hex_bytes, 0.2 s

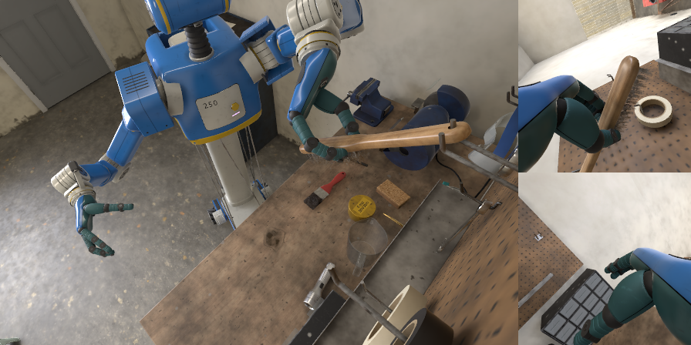R -433 653 344, 96 18 -21, -23 5 -97, 96, tips 15 -12 123, 21 106 124, 4 106 125. L 80 345 289, 56 37 -74, 80 -2 60, 19, tips 15 -28 124, 20 -61 125, 4 -63 124. Base. Camera 1091, -10 80 59, 99 12 0

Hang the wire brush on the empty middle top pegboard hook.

80080080080080080000080080080080080080080080080084880B8997F06ED826F59800800800800800800800800800800800800
